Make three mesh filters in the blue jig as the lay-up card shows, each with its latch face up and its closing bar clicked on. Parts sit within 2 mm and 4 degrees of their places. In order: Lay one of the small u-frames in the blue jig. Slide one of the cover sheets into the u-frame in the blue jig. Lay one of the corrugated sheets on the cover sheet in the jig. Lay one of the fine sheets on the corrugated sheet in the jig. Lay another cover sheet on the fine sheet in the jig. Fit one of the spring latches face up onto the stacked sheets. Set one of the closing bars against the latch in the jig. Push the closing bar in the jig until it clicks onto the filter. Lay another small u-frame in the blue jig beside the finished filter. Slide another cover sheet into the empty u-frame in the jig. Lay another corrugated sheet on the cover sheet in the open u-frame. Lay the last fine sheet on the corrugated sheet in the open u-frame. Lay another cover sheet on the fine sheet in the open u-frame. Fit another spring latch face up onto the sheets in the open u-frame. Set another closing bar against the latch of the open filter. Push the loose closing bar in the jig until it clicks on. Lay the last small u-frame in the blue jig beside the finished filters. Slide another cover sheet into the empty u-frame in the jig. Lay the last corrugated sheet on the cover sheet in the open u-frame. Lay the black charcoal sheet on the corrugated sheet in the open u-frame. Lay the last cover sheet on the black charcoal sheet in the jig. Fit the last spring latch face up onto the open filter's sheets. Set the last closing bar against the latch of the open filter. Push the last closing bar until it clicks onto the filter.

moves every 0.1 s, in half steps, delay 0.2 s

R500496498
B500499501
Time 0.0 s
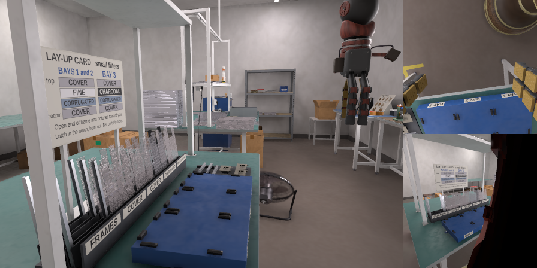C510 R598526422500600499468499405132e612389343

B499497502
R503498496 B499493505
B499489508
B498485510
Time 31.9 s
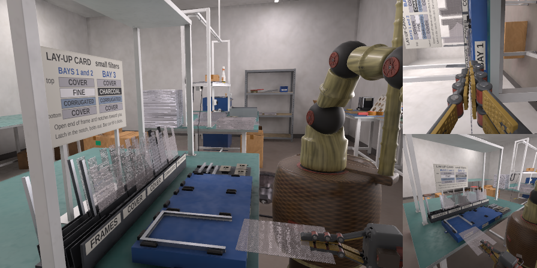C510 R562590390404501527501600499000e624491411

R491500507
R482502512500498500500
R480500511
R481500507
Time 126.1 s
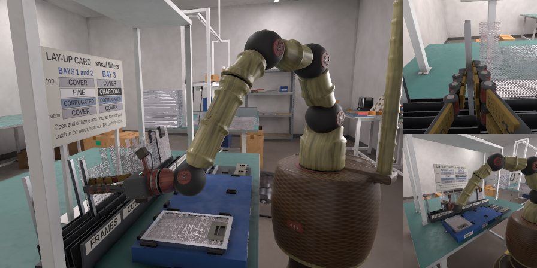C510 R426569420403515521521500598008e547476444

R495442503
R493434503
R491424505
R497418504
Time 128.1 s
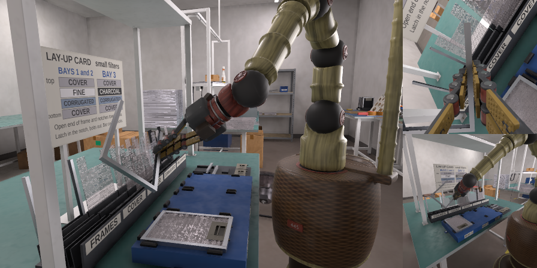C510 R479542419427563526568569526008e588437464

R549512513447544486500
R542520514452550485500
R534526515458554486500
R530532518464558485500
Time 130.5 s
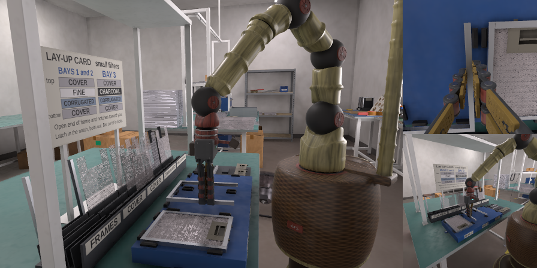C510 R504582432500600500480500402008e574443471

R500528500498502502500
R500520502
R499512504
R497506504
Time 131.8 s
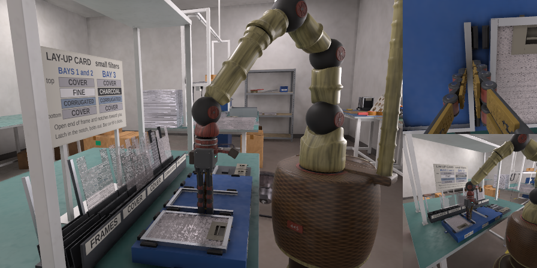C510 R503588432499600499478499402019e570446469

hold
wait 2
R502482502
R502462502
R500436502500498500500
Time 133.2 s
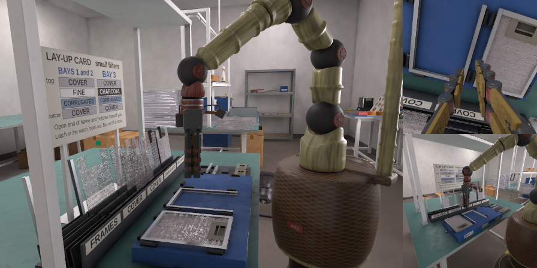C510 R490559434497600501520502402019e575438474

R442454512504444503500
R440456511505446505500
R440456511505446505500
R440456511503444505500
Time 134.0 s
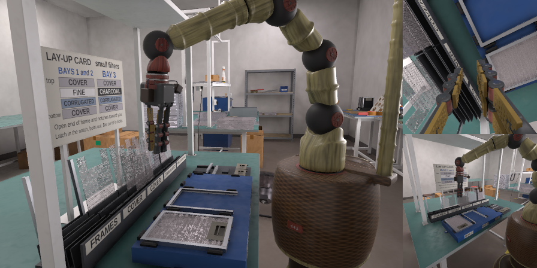C510 R463541439493600502585507448024e563441474

R388478522503460496500
R385492524501472494500
R392502521499484494500
R406506521497494493500
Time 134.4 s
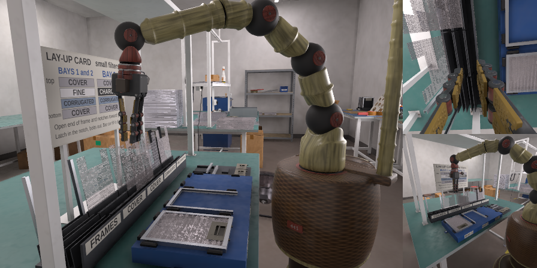C510 R438537445496600501597504477024e544451473

R419508516497498493500
R439508513499500496500
R458506508
R479500503500502500500
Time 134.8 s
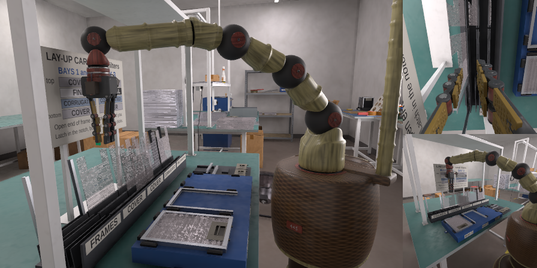C510 R421540448502600500598498479024e525470473

hold
R504496501
R504496501500500502500
hold
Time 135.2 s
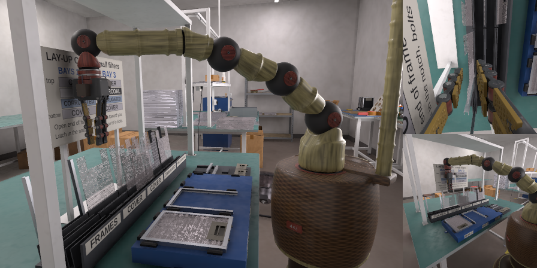C510 R420539449502600500598498479024e521475473

hold
R504508499
R505522495
R503542492
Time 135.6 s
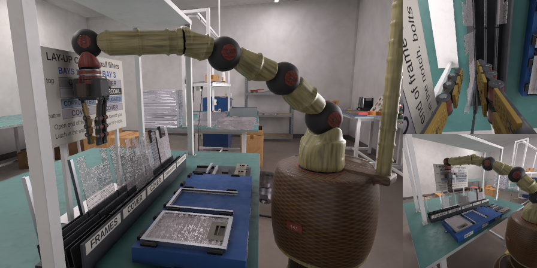C510 R419540449502600499598498479024e521474473

R501558490500500500497
R503566490
R503562492500500502476
R504548499
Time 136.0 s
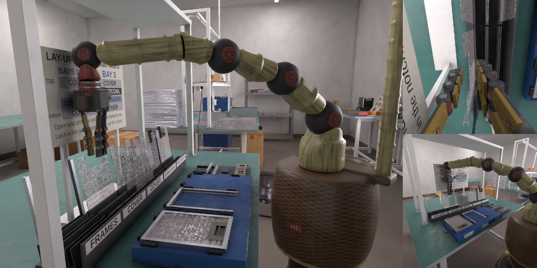C510 R419554446502600499598498479024e521477472

R506532501
R504516501
hold
hold
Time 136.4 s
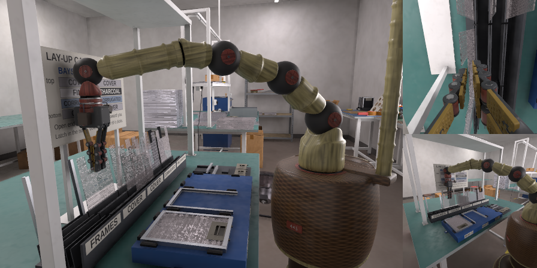C510 R419561446501600499598499479002e521478472

hold
hold
hold
hold
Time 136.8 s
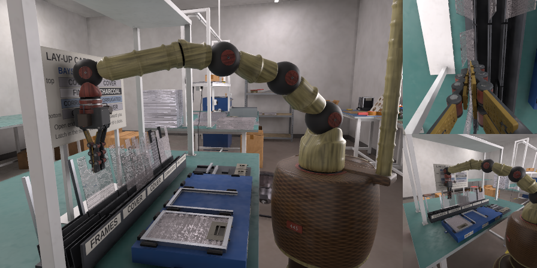C510 R420561446502600499598498479001e520479471

hold
R500486502
R498476502
R496466501501500504500
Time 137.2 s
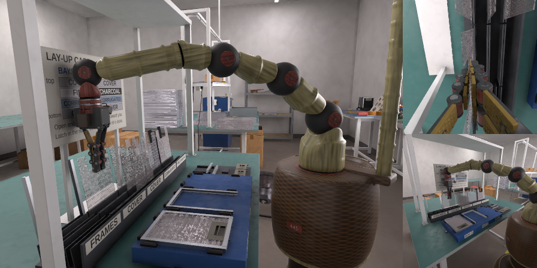C510 R420560446503600499598497479001e520479472

R496464501
R496460501
R495454503
R493446503
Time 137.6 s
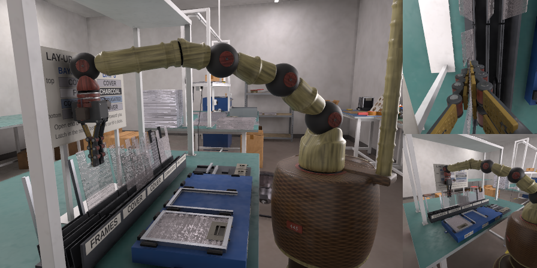C510 R419554446504600499598496479001e519480471

R498438502
R510432497501500506500
R533432493501500506500
R558450488501500506500e553420498
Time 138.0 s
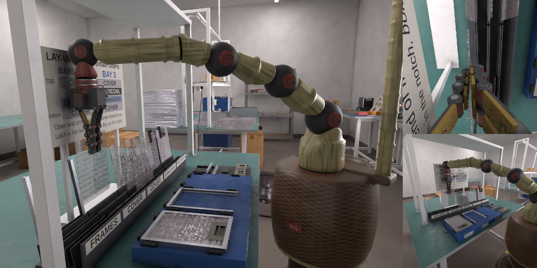C510 R419542446501600500598499479000e521476472

R577474487501500508500e571404498
R589490483503500508500
R600494480503500510500
R606494479503500510500
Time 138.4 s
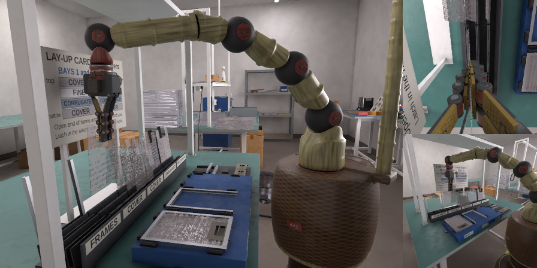C510 R435537443494600501598506479000e537455472

R616494481504500513500
R624498482506500517500
R627506488507502523500
R626516496510502528500
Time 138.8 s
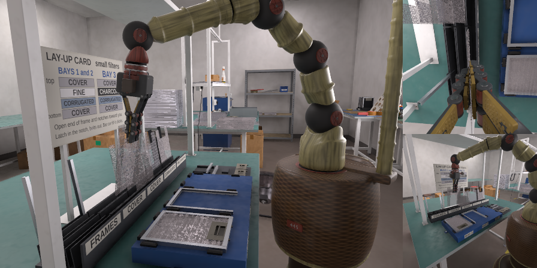C510 R456537439484599504596517479000e562439473

R623524504513504532500
R622528506513504534500
R624530506513504536500
R626530508515504537500
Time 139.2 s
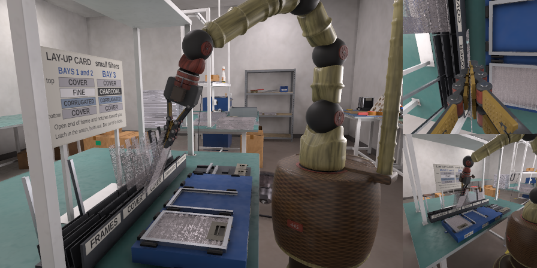C510 R486543439457589514587545480000e590430479

R624532508513504536500
R620536508513504536500
R618540505511502536500
R615544503509500538500
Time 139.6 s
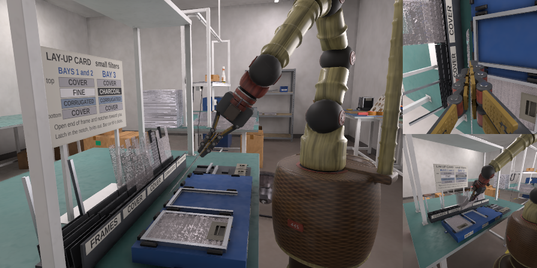C510 R512550439434572523571569485000e607433486

R611548500507500537500
R607552500507500535500
R607556498507498535500
R608562496505496537500
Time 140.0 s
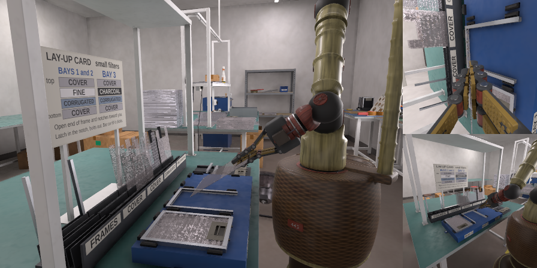C510 R536561438417549525549587490000e611441482

R606564493505494537500
R604562495505494535500
R592560495504498531500
R573556497504502527500
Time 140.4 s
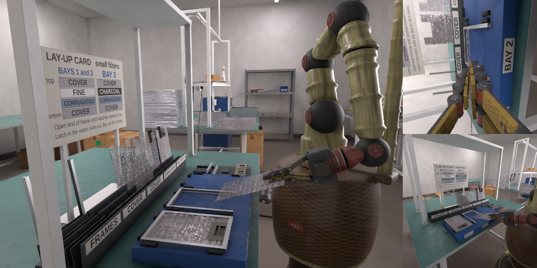C510 R559574436405524522524597496000e618457460

R551554497505504523500
R537552497505506521500
R527546498504508517500
R517538496502508512500
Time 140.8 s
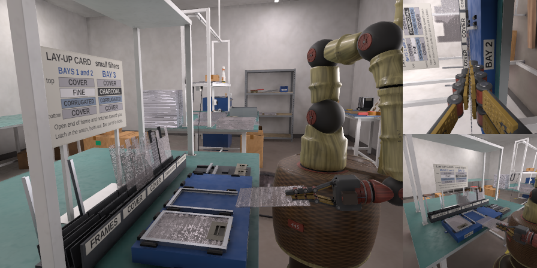C510 R569586435403506524506600499000e629477442

R508522499501506506500
R504508503
hold
Re511498463
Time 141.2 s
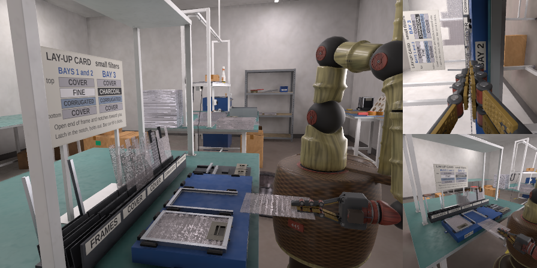C510 R571590434404502527502600500000e631486436

hold
R500498500
hold
hold
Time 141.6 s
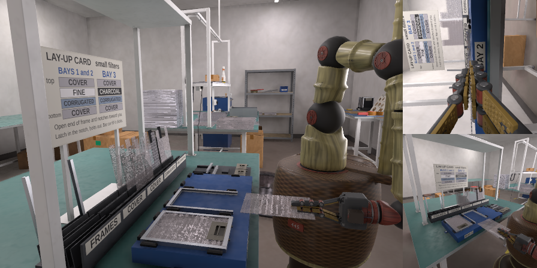C510 R571590434404502527502600500000e632486433

hold
R499498504
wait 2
R491498505
R485500506500498500500
R481500507
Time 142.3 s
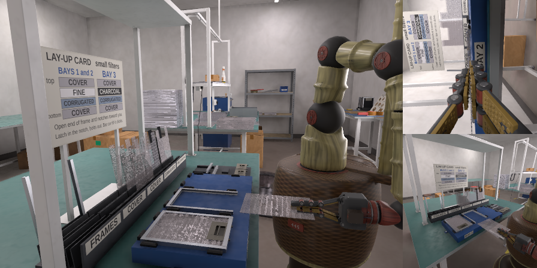C510 R570590434404502527502600500000e632486433

R483500506
R485500506
R485498504
R486496500
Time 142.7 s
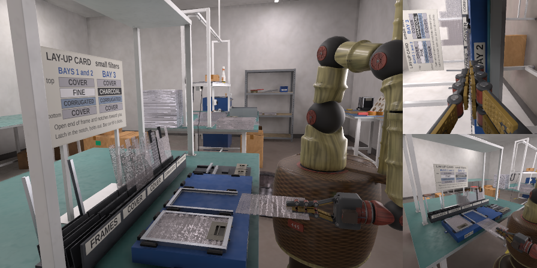C510 R566591435404502526502600500000e629486433

R488496498
R488498500
R483498506500498500500
R478498513500494500500
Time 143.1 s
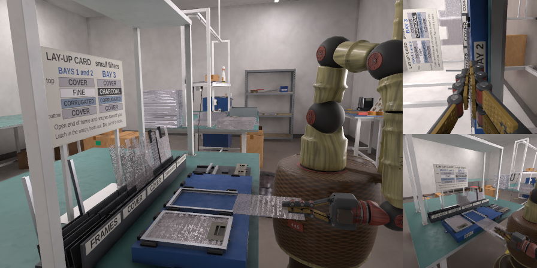C510 R563591435404502527502600500000e627486433

R471498518500492502500
R462500523500490502500
R454502524500492502500
R450502521
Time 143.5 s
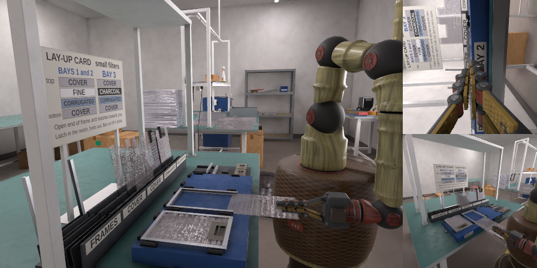C510 R558591438403501523501600500000e623486433

R451502517
R458500514500498500500
R464498511
R475496508
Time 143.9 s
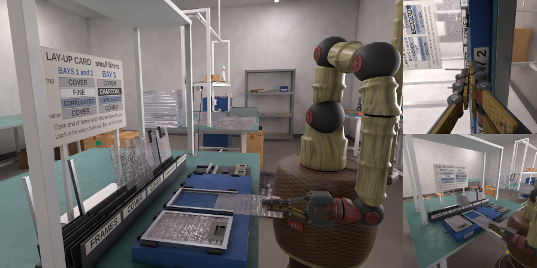C510 R548592441402501520501600500000e615487434

R483496506
R491498505
hold
hold
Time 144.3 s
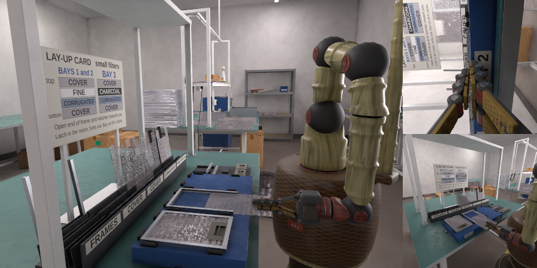C510 R543592443402501519501600500000e611487434

hold
R500496502500502500510
hold
hold
hold
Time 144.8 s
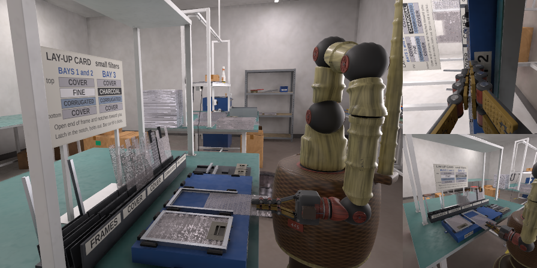C510 R543592443402501520501600500000e611487434

hold
hold
hold
hold
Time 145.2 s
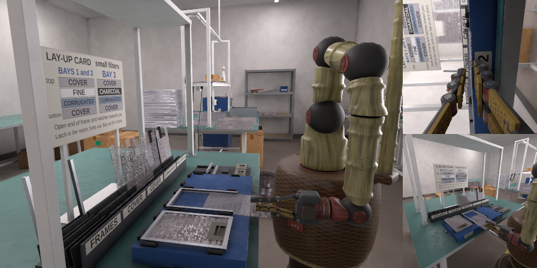C510 R543592443402501520501600500016e611487434

hold
hold
R518498499
R537498495
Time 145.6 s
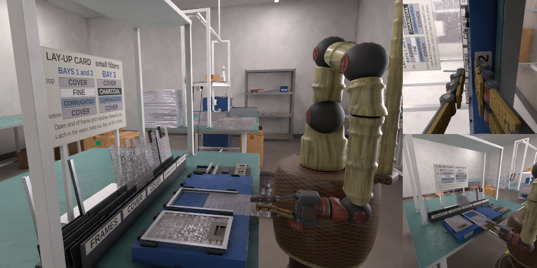C510 R543592443402501520501600500016e611487434

R558496490
R568492490
R566468489497500492500
R552438491497502481500
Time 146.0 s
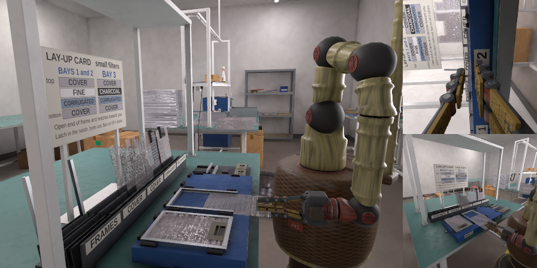C510 R552592441402500520500600500016e621487434

R518410503494504471500
R484398516493504465503
R449408531493506463500
R425430542495506463500
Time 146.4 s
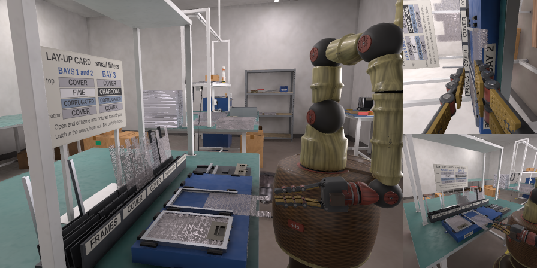C510 R558576440404520520520598496016e621460452

R417446544497506465504
R419454543496506469500
R423458541496506471505
R423460541496504471500
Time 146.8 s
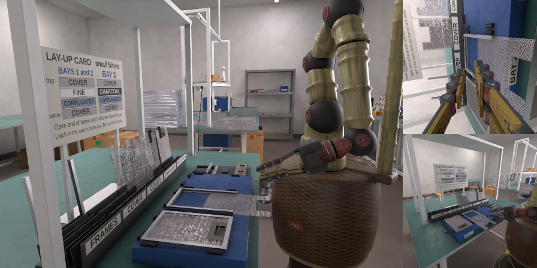C510 R544565447413543522543590492019e612441482

R423460543496504471500
R423458545496504471500
R422460549496504471500
R424460551496504471500
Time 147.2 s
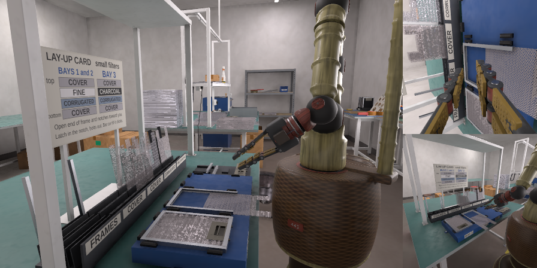C510 R528558456425562523561578488022e617433496

R423462555496502471500
R420460561494502471500
R421462567492502473500
R425464572492500473500
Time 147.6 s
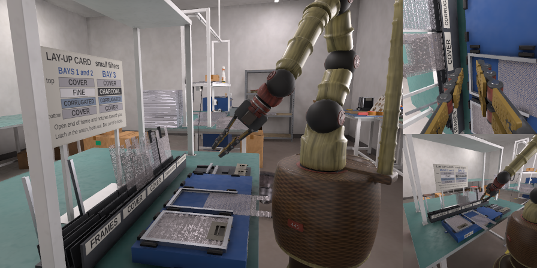C510 R510549469444580521579559483022e617425495

R428468574494500475500
R430468579492498475500
R429468587490498472500
R424468592490498472500
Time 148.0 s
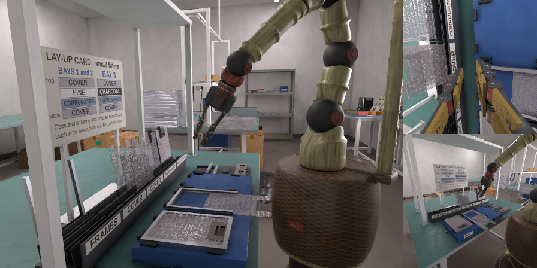C510 R496544482459590516588543480022e606421492

R420474593490498470500
R416480593490496470500
R410486588490496470500
R407494581492498473500
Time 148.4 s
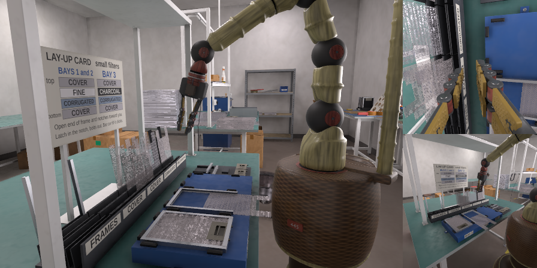C510 R480538501480598507595521478022e584423495

R406502575494500473500
R414508564496500475500
R424510549497500479500
R442508534498500486500
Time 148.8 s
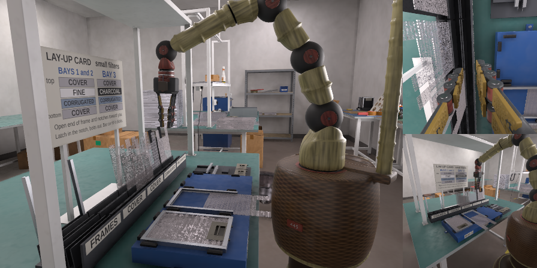C510 R457538521504600498598496479022e554437504

R460504522499500490500
R480500511
R493500505
hold
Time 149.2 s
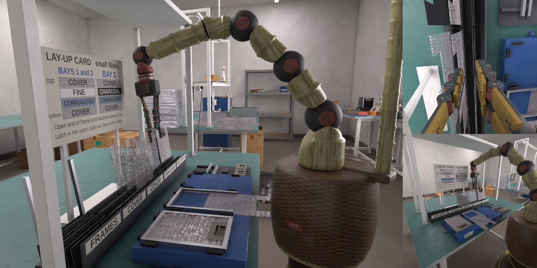C510 R448540526513599496597487479022e540448509

hold
hold
hold
R504496499
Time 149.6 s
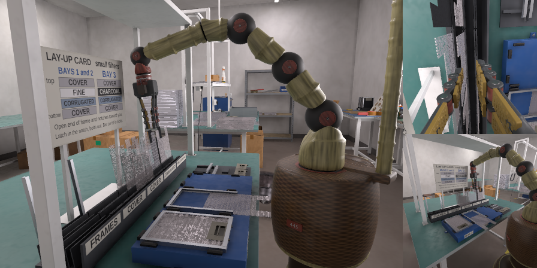C510 R447540527512599497597487479022e540448509

R505496497
R505496495
R505496497
hold
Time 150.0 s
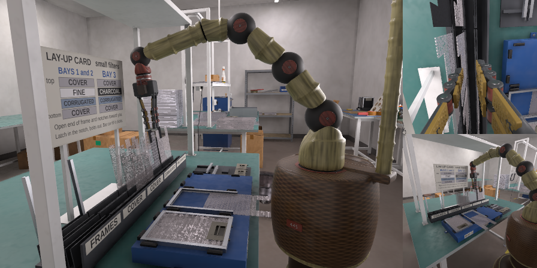C510 R447540526512599497597487479022e540448509

hold
R500510498
R494526497
R491548495
R489560492
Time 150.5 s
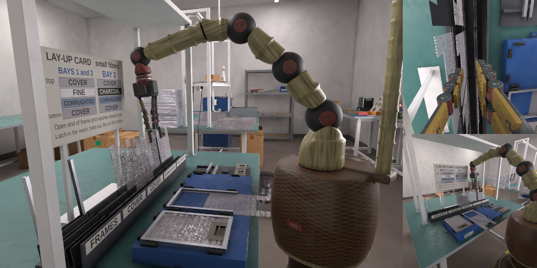C510 R447543526513599497597487479022e539449509

R495564493
R499556496500500500478
R505544497
R506530499
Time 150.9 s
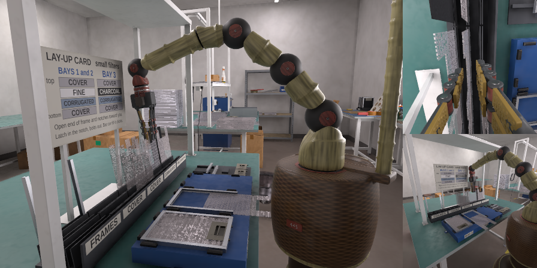C510 R445556525513599497597487479022e535454509

R506512499
hold
hold
R502496500
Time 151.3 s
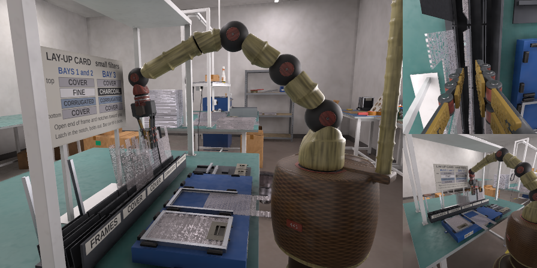C510 R445561524513599497597487479012e534454509

hold
hold
hold
hold
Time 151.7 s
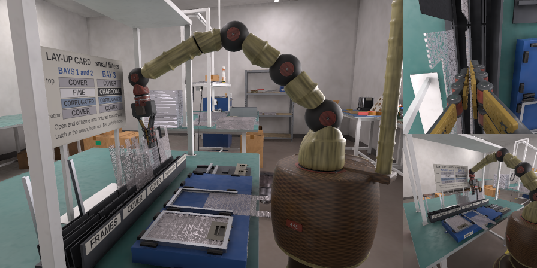C510 R445561524513599497597487479002e534455509

hold
R504496501
hold
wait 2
R502484500
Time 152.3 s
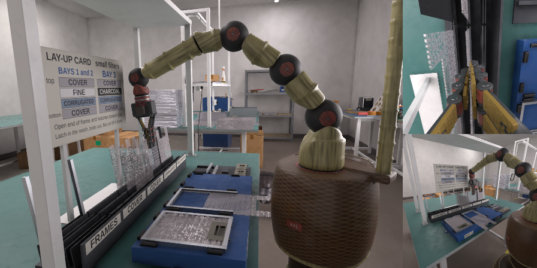C510 R445561524513599497597487479001e534454509

R500474500
R500466500
R500468500
R498460502
R496452501
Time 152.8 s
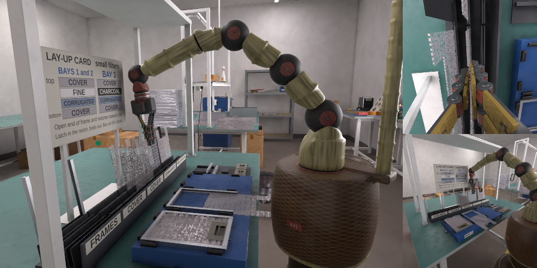C510 R445556525513599497597487479001e535453509

R494444501
R500440500
R517436496501500504500
R539438494503500510500
